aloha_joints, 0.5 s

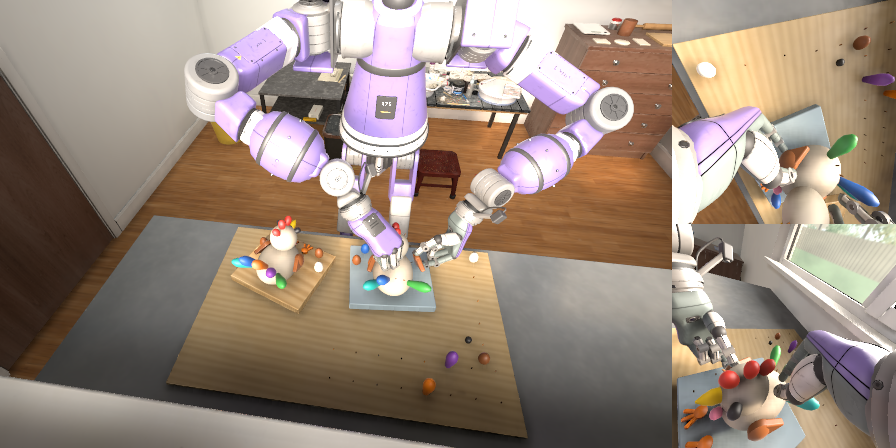R joints 103 31 -116 109 42 -28 64, 431 39 131, -7 19 -98, 69 71 9, 0, tips 15 36 124, 16 58 126, 7 44 74, -10 41 66. L joints 52 66 -76 122 49 -34 171, 375 119 84, 40 -87 -29, -1 -32 95, 16, tips 15 -25 124, 15 -67 125, 7 -45 62, -10 -43 55. Torso joints 498. Base. Camera 911 -11 728, -69 -10 -72, -14 99 0
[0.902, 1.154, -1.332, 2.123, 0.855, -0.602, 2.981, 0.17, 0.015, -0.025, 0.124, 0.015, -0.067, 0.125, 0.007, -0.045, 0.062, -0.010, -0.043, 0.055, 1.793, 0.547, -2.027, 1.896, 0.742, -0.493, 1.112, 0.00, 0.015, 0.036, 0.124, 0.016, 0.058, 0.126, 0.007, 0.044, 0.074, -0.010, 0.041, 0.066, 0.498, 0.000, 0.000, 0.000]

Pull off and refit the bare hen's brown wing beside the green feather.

[0.796, 1.117, -1.207, 2.113, 0.850, -0.646, 2.949, 0.01, 0.016, -0.033, 0.123, 0.017, -0.058, 0.123, 0.007, -0.045, 0.062, -0.010, -0.043, 0.055, 1.767, 0.543, -2.024, 1.881, 0.718, -0.489, 1.115, 0.00, 0.015, 0.036, 0.125, 0.015, 0.058, 0.126, 0.007, 0.044, 0.074, -0.010, 0.041, 0.066, 0.498, 0.000, 0.000, 0.000]
